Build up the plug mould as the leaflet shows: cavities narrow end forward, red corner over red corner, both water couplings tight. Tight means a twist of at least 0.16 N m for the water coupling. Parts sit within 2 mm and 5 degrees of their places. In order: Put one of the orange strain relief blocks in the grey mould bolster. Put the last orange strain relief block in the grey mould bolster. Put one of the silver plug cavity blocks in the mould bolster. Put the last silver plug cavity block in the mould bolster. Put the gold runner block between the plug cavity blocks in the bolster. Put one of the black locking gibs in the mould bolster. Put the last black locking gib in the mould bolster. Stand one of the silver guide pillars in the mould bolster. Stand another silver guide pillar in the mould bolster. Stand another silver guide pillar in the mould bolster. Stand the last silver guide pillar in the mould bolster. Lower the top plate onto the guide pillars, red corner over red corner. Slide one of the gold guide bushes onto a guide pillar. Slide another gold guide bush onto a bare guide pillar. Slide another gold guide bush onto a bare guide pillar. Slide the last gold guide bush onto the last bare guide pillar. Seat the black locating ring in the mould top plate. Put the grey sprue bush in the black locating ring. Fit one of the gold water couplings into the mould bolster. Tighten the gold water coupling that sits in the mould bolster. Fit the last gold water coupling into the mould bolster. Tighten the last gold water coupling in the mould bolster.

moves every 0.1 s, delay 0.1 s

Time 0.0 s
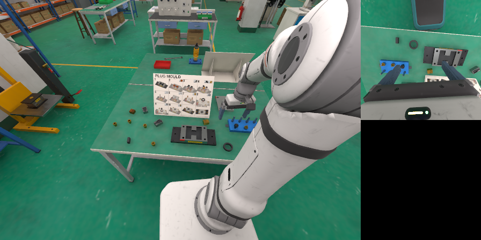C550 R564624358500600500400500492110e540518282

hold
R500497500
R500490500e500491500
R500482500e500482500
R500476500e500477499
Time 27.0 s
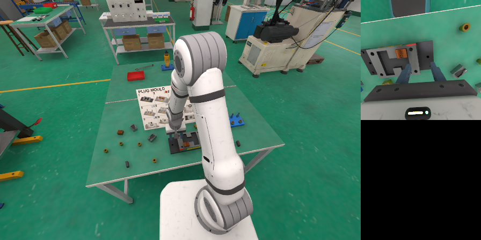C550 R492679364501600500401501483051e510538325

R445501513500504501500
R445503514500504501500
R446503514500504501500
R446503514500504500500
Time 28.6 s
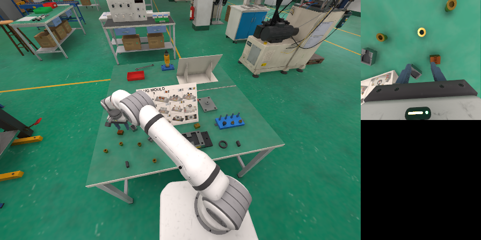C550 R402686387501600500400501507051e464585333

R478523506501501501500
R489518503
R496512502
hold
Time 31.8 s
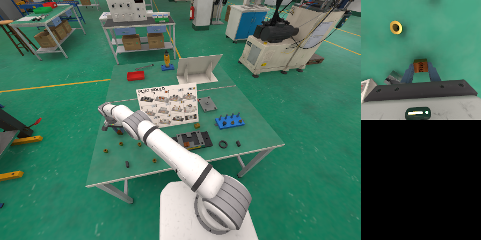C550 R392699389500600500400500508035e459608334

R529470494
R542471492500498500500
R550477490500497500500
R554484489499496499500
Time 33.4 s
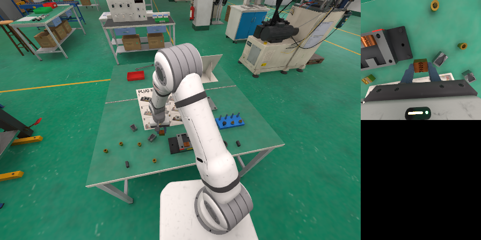C550 R474679374499600500401499490035e500544328

R555494490500496499500
R556494490500496500500
R556495489500496500500
R556497489500497499500
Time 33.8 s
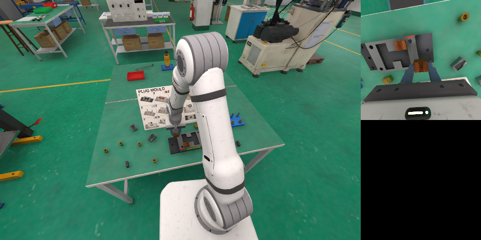C550 R497677369499600500401499484035e513538326

R555500489500497499500
R552506490499497499500
R547511492
R536516494500499499500
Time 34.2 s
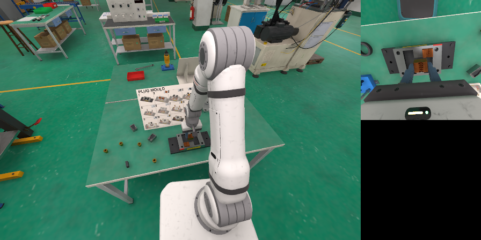C550 R519678365500600500402500480035e525535326

R523519496
R512517498
R505512499
R501506500
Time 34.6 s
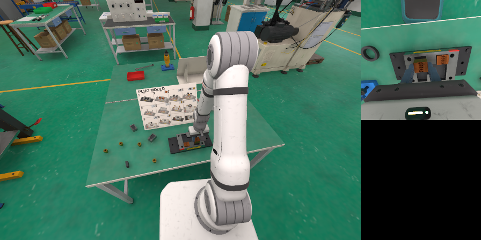C550 R528685363500600500402500480035e531538331

hold
hold
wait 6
R500503500
R500506500
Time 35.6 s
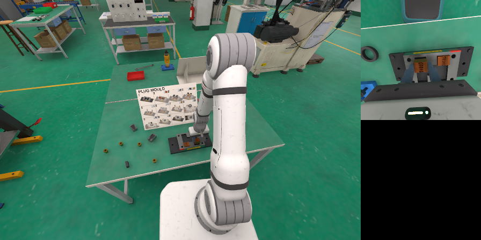C550 R528686363500600500402500480035e531540333

R500508500
R500507500
R500507499
R500508499
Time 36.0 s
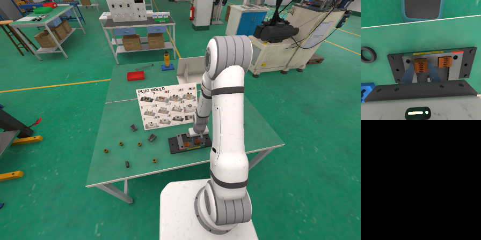C550 R528690363500600500402500480035e530542336

R500507498
R500505499
R500503499
R500501499500500501500
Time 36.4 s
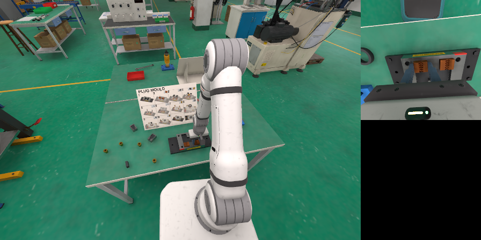C550 R528693363500600501402500479035e530544338

hold
R500499499500500500500
hold
hold
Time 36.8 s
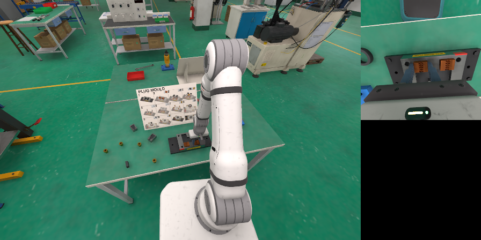C550 R528693363500600501402500479035e530544338

R500500499500500500510
hold
hold
hold
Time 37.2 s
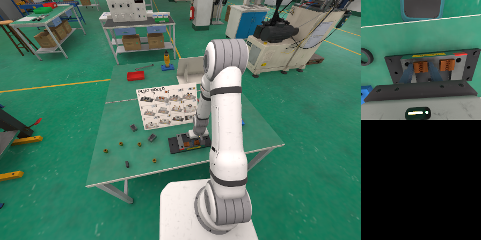C550 R528693363500600501402500479045e530544338

hold
hold
R500493500
R498485500500500500506
R488478502500502500500
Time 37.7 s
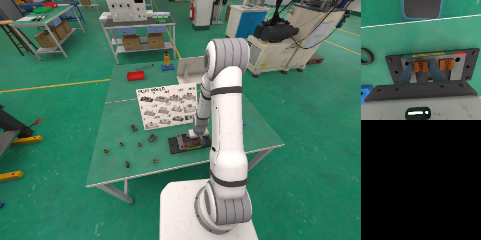C550 R528691363500600501402500479045e530544337

R476476504500505500500
R461481508500511500500
R451489510500515500500
R445497511500517500500
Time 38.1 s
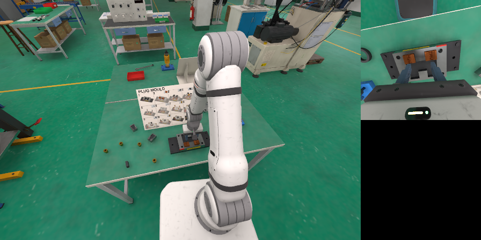C550 R516683365500600501400500490051e525538330

R444502511500518501500
R444504511500519501500
R445504511499518501500
R445504511500518501500
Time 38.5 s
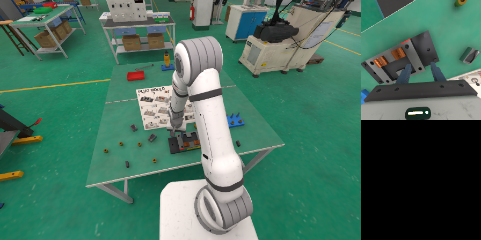C550 R493684370501600501401501516051e511541330

R445505510500518501500
R445507510500518501500
R445508511500518501500
R450511510500516501500
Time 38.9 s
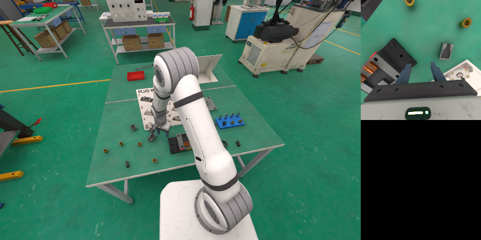C550 R470686374501600500409500541051e499548332

R456514508500513501500
R466518506500509500500
R476519505500505500500
R488516503
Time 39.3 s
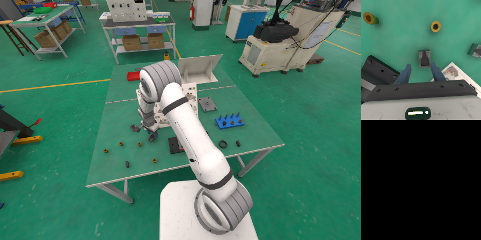C550 R453692377501600500417501556051e488557334

R496511501
R499506500
hold
hold
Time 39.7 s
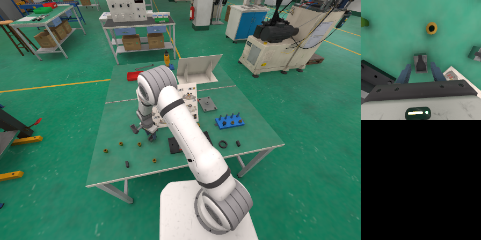C550 R451697378501600500417501556051e484562336

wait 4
R501503500
R501507500
R501509500
R500508500500500501500
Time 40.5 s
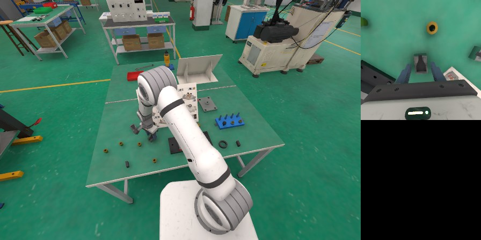C550 R451698378500600500417500556051e484563336

hold
hold
R500500500
R500500500500500500460
R500500500500500500460
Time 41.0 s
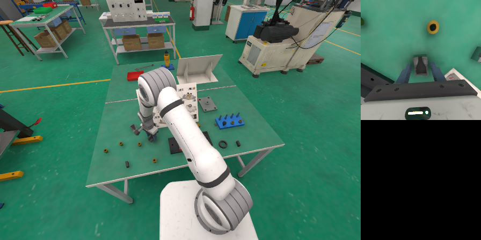C550 R451700378500600500417500556051e484564337

R500500500500500500460
R500500500500500500460
R500500500500500500490
R500500500500500500490
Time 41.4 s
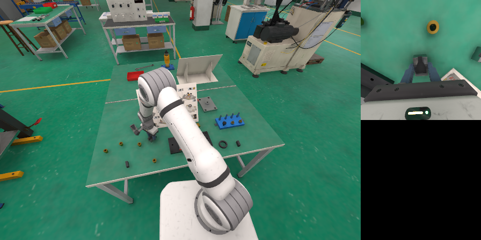C550 R451700378500600500417500556036e484564337

R500500500500500500490
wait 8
R502494499
R506486499500498500500
R518477498501493500500
R532473496500487500500
R544474494500482500500
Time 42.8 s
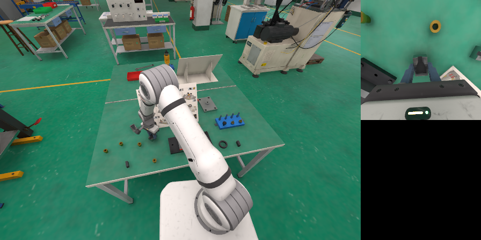C550 R455696377500600500415500553036e487560336

R550478493500478500500
R553482492500476499500
R554484492500475499500
R555485493500476499500
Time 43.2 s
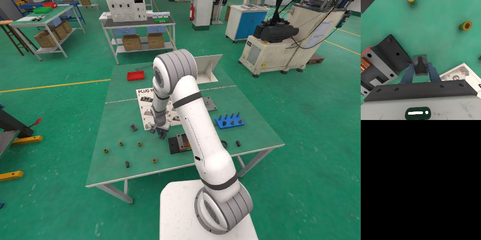C550 R474686375499600500403499525036e499548333

R554485493500477499500
R550488493500478499500
R545493494500481500500
R537500495500487500500
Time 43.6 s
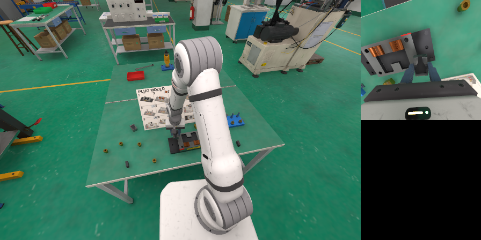C550 R496681372500600500400500492036e513541330

R529505497500493499500
R517508498
R508508499
hold
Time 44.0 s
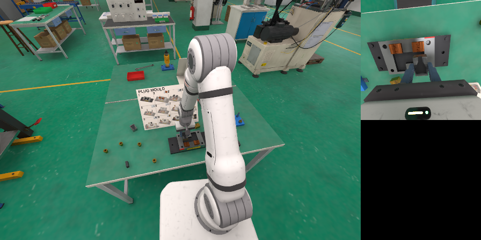C550 R508683370500600500402500479036e519540331

hold
R500499500
hold
R500499500
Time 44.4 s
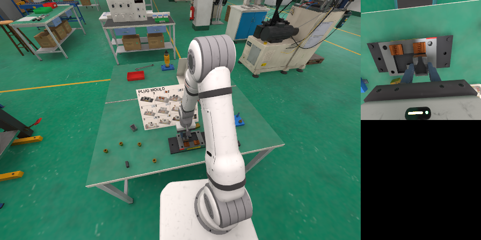C550 R509684370500600500402500479036e519541332

hold
hold
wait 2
R500502500
R500506500
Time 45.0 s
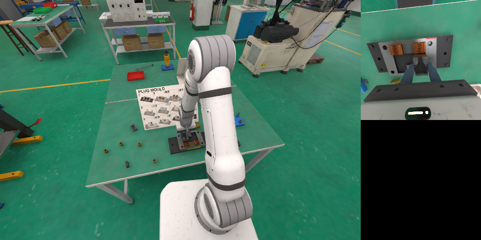C550 R509684370500600500402500479036e519541332

R500507500
R500506499
R500507499500500501500
R500508499
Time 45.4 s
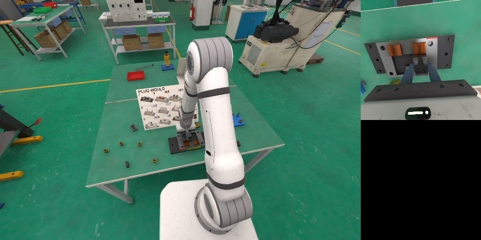C550 R509687370500600500402500480036e519543334

R501509500
R501509499
R500508498500500500500
R500505498
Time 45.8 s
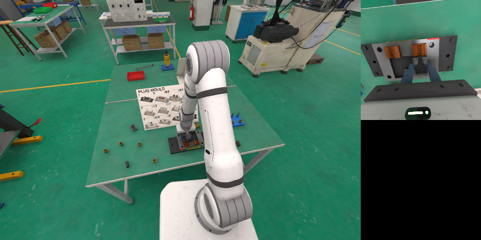C550 R509691370499600500402499479036e518545337

R500502498
hold
hold
R500501498499500500510
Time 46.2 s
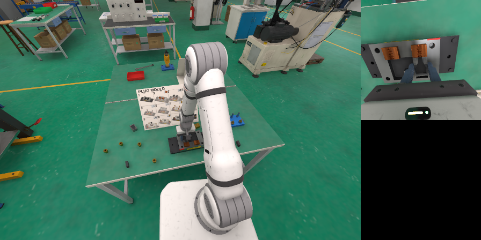C550 R509693370499600500402500479036e518546338

hold
R500500499
hold
hold
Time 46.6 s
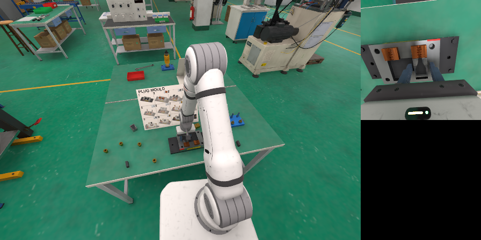C550 R509693370500600499402499479046e518547339

hold
R500492500
R498484500500500500506
R487475497500499500500
R474472494500498500500
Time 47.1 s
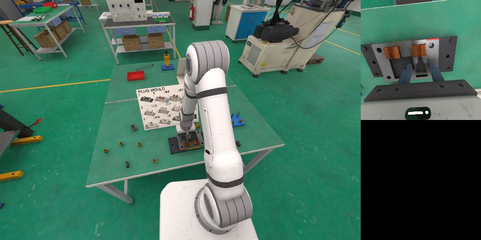C550 R509690370499600500402499479046e518544336

R459477493500495500500
R449485493500493500500
R443493496500492500500
R441498499500492500500
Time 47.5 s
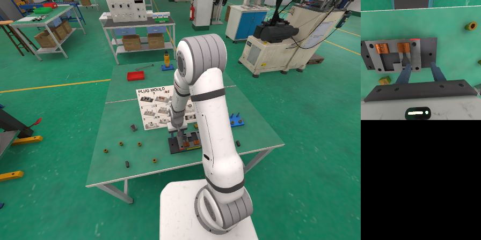C550 R494680367500600500404500473052e511539328

R441501502500492500500
R441503505500492500500
R442503510500492501500
R443504514500492501500
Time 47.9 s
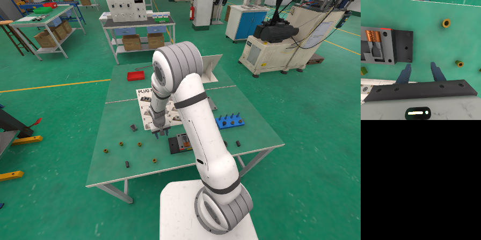C550 R469680368501600500407501462052e498544326

R445503518500492501500
R446504522500492500500
R448504526500492501500
R449505529500491501500
